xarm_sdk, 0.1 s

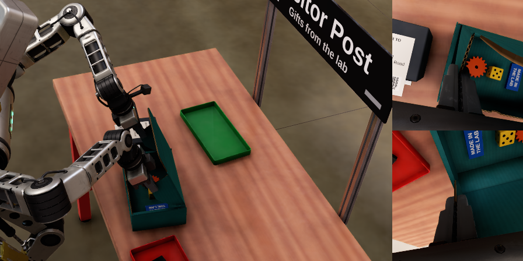R 486 -191 974, 45 1 -90, 0 100 1, 2. L 480 29 975, 44 2 -90, 7 -100 1, 2. Base. Camera 338 -1312 2239, 17 72 -68, 98 -17 6
right.set_servo_cartesian([486.5, -191.0, 974.3, 179.2, 26.4, 179.4])
right.set_gripper_position(16)
left.set_servo_cartesian([479.9, 29.0, 974.8, 179.4, -26.1, 4.4])
left.set_gripper_position(16)
base.move(0.0, 0.0, 0.0)

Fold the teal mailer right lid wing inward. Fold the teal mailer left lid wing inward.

right.set_servo_cartesian([469.6, -192.6, 948.0, 179.2, 38.1, 180.9])
right.set_gripper_position(0)
left.set_servo_cartesian([462.6, 30.6, 949.4, 180.1, -38.2, 2.6])
left.set_gripper_position(0)
